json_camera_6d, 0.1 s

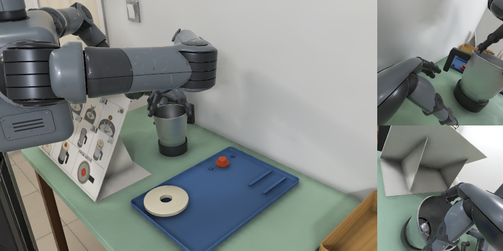R -62 -42 1129, 1 89 46, -99 -5 13, 96, tips 16 -16 120, 29 108 123, 6 107 124, -17 101 122. L -61 -20 1283, 3 87 -49, -99 9 9, 96, tips 17 13 122, 29 -106 123, 6 -107 125, -13 -40 66. Base. Camera 618, -4 -89 -45
{"right": {"position": [-0.062, -0.042, 1.129], "rotation": [-0.135, 0.459, -0.878, -0.991, -0.050, 0.127], "gripper": 0.096, "thumb": [0.016, -0.016, 0.120], "index": [0.029, 0.108, 0.123], "middle": [0.006, 0.107, 0.124], "ring": [-0.017, 0.101, 0.122]}, "left": {"position": [-0.061, -0.020, 1.283], "rotation": [-0.124, -0.487, -0.865, -0.992, 0.091, 0.091], "gripper": 0.096, "thumb": [0.017, 0.013, 0.122], "index": [0.029, -0.106, 0.123], "middle": [0.006, -0.107, 0.125], "ring": [-0.013, -0.040, 0.066]}, "base": [0.000, 0.000, 0.000]}

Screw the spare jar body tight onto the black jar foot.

{"right": {"position": [-0.062, -0.038, 1.132], "rotation": [-0.504, 0.416, -0.757, -0.863, -0.198, 0.465], "gripper": 0.092, "thumb": [0.016, -0.001, 0.123], "index": [0.030, 0.092, 0.127], "middle": [0.005, 0.098, 0.125], "ring": [-0.017, 0.097, 0.123]}, "left": {"position": [-0.060, -0.020, 1.284], "rotation": [-0.123, -0.488, -0.864, -0.992, 0.091, 0.090], "gripper": 0.096, "thumb": [0.016, 0.013, 0.122], "index": [0.029, -0.107, 0.123], "middle": [0.006, -0.106, 0.125], "ring": [-0.013, -0.041, 0.066]}, "base": [0.000, 0.000, 0.000]}
